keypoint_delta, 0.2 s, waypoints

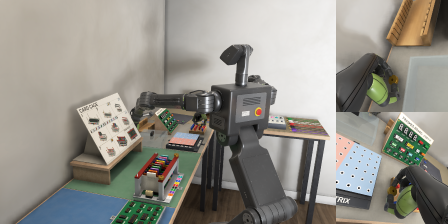R 229 621 1948, 0 100 -2, -86 1 51, 11, tips 17 28 107, 18 63 109, 6 45 62, -10 43 56, -22 42 51. L -220 688 1920, 0 100 0, 45 0 -89, 11, tips 18 -26 108, 18 -60 109, 7 -44 70, -10 -40 62, -21 -39 55. Base. Camera 702, 0 26 97, 100 -2 0

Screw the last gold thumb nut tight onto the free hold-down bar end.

R503482497490501506509501496t500506497i502491496m500500500r500500500l501499501 L544422480497500511503500489t499494495i503515490m500500496r500500496l500500497 B500500500
